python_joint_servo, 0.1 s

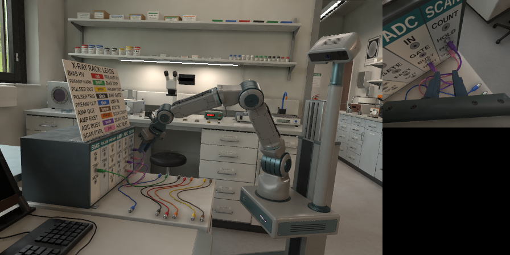R joints -33 33 -51 92 2 37 42, 668 -123 147, 39 -46 -80, -77 -64 -1, 23. Torso joints 302. Base. Camera 712 1079 439, -21 -97 -15, -98 21 6
arm.servo_j([-0.581, 0.578, -0.898, 1.608, 0.036, 0.646, 0.739])
arm.gripper.move(0.023)
torso.move(0.302)
base.move(0.000, 0.000, 0.000)

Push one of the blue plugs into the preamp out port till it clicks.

arm.servo_j([-0.678, 0.681, -1.042, 1.611, 0.038, 0.768, 1.013])
